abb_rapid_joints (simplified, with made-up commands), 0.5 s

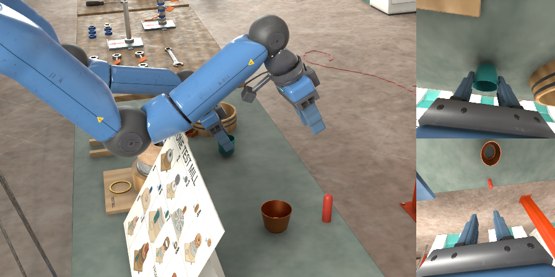R joints 10 32 92 0 -98 0, 679 -322 296, 44 -8 -89, 17 99 0, 35. L joints -8 32 45 6 -49 -13, 702 106 43, 46 -15 -88, 32 95 1, 50. Torso joints 829. Base. Camera 48 -1128 805, 38 79 -47, 89 -45 -4
T_ROB_R: MoveAbsJ [10.1,32.2,92.4,0.0,-97.8,-0.1], v10, fine, tool0;
T_ROB_R: g_MoveTo 34.7;
T_ROB_L: MoveAbsJ [-8.3,32.0,45.4,6.3,-49.0,-13.5], v10, fine, tool0;
T_ROB_L: g_MoveTo 50.3;
Set_torso [829.1];
Set_base [0.0,0.0,0.0];

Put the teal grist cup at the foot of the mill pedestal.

T_ROB_R: MoveAbsJ [10.1,32.2,92.3,0.0,-97.7,-0.1], v10, fine, tool0;
T_ROB_L: MoveAbsJ [-6.0,14.4,81.5,7.4,-67.7,-16.4], v300, fine, tool0;
T_ROB_L: g_MoveTo 46.5;
Set_base [-0.1,0.0,0.0];
